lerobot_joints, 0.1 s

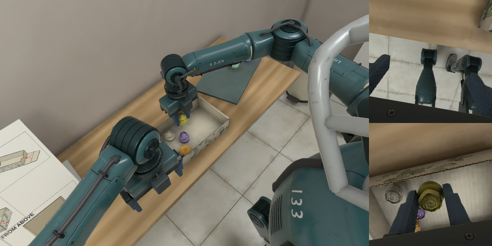R joints 92 19 -95 80 -87 86 -116, 514 -61 875, 0 0 -100, -6 -100 0, 35. L joints 101 48 -84 124 104 -98 74, 352 162 971, 0 1 -100, -6 -100 -1, 110. Torso joints 314. Base. Camera 142 222 1477, 47 -37 -80, -70 -70 -9
{"right_j1.pos": 92.4, "right_j2.pos": 19.1, "right_j3.pos": -94.8, "right_j4.pos": 79.8, "right_j5.pos": -87.1, "right_j6.pos": 86.3, "right_j7.pos": -115.8, "right_grip.pos": 32, "left_j1.pos": 101.4, "left_j2.pos": 48.0, "left_j3.pos": -84.2, "left_j4.pos": 124.1, "left_j5.pos": 104.2, "left_j6.pos": -97.7, "left_j7.pos": 73.9, "left_grip.pos": 100, "t1.pos": 314.3, "forward.pos": 0.0, "left.pos": 0.0, "turn_left.pos": 0.0}

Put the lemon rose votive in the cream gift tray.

{"right_j1.pos": 89.9, "right_j2.pos": 19.2, "right_j3.pos": -96.1, "right_j4.pos": 79.7, "right_j5.pos": -89.1, "right_j6.pos": 83.7, "right_j7.pos": -115.8, "right_grip.pos": 28, "left_j1.pos": 101.4, "left_j2.pos": 48.0, "left_j3.pos": -84.2, "left_j4.pos": 124.1, "left_j5.pos": 104.2, "left_j6.pos": -97.7, "left_j7.pos": 73.9, "left_grip.pos": 100, "t1.pos": 314.4, "forward.pos": 0.0, "left.pos": 0.0, "turn_left.pos": 0.0}
